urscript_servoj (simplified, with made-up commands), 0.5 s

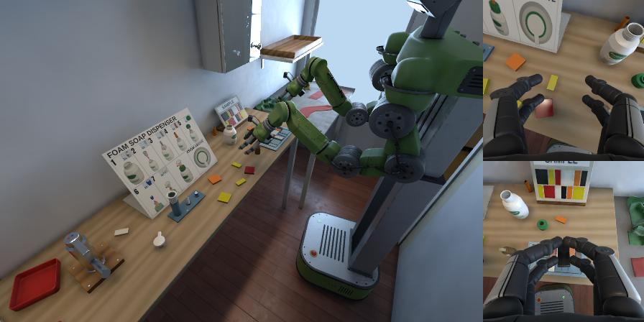R joints -7 -37 95 82 38 -128 143, 518 -174 209, 61 -5 -79, -8 -100 0, 0, tips 18 -8 143, 18 6 143, -18 17 146, -18 -17 146. L joints -12 -31 85 67 19 -99 137, 585 141 117, 64 7 -76, 12 -99 1, 66, tips 18 41 147, 18 -41 146, -18 -41 147, -18 41 147. Torso joints 659. Base. Camera 253 918 712, 32 -70 -63, -91 -40 -2
right: servoj([-0.1240, -0.6483, 1.6514, 1.4281, 0.6714, -2.2319, 2.5025])
right: rq_move(255)
right: set_thumb([0.018, -0.008, 0.143])
right: set_index([0.018, 0.006, 0.143])
right: set_middle([-0.018, 0.017, 0.146])
right: set_ring([-0.018, -0.017, 0.146])
left: servoj([-0.2140, -0.5425, 1.4867, 1.1731, 0.3243, -1.7352, 2.3926])
left: rq_move(122)
left: set_thumb([0.018, 0.041, 0.147])
left: set_index([0.018, -0.041, 0.146])
left: set_middle([-0.018, -0.041, 0.147])
left: set_ring([-0.018, 0.041, 0.147])
set_torso([0.659])
set_base([0.000, 0.000, 0.0000])

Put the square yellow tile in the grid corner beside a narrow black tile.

right: servoj([-0.2667, -0.8230, 1.5469, 1.5636, 0.5102, -2.1468, 2.6407])
right: set_thumb([0.018, -0.007, 0.143])
right: set_index([0.018, 0.006, 0.142])
right: set_middle([-0.018, 0.005, 0.141])
right: set_ring([-0.018, -0.005, 0.142])
left: servoj([0.2072, -0.5151, 1.4385, 1.1418, 0.6116, -1.6631, 1.9222])
left: set_index([0.018, -0.041, 0.147])
set_base([0.000, 0.000, -0.0001])
